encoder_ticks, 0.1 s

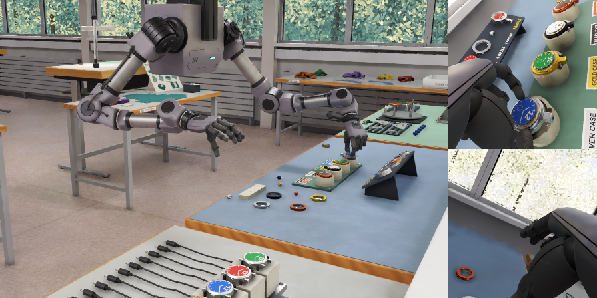R joints -42 22 135 -25 -22 55, 363 -300 190, 61 13 -78, 79 -16 59, 96, tips 15 -12 123, 26 105 124, 5 106 125, -16 106 122, -40 102 103. L joints 26 18 74 51 -79 -54, 577 315 49, 1 -8 -100, -64 77 -7, 26, tips 14 -21 108, 24 -78 112, 5 -45 63, -12 -43 56, -28 -40 51. Torso joints 547. Base. Camera 1129 -1619 563, -49 83 -24, 86 51 1
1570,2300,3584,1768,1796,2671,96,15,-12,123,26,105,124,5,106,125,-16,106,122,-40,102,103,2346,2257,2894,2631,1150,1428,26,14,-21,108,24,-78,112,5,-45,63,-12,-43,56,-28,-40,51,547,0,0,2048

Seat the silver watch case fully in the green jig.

1571,2297,3585,1771,1797,2666,96,15,-12,123,26,105,124,5,106,125,-16,106,122,-40,102,103,2344,2257,2889,2633,1157,1426,11,17,-35,104,23,-62,107,5,-45,63,-12,-43,56,-27,-40,51,547,0,0,2048
